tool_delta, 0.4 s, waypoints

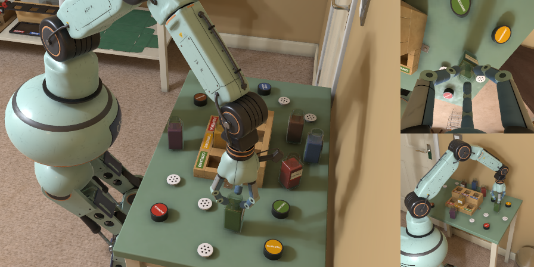R 83 840 708, -1 100 0, -26 0 -96, 31, tips 0 -23 146, 19 11 146, -22 13 146. Base. Camera 954, 0 67 74, 100 0 0

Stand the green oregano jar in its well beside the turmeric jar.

R483467465500500447485t500513494i482490491m517489492 B500500500
